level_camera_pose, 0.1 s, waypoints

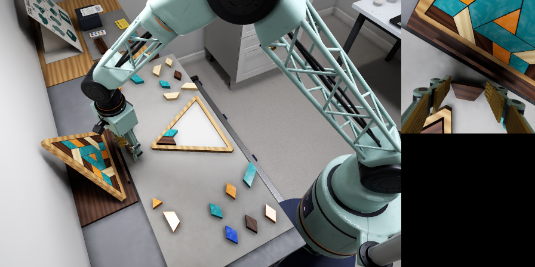R -279 866 553, 0 100 0, -76 0 65, 76. Base. Camera 926, -1 81 58, 100 1 0
R430716388500600500424500565076 B500500500

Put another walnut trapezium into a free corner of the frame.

R431714389500600500405500531050
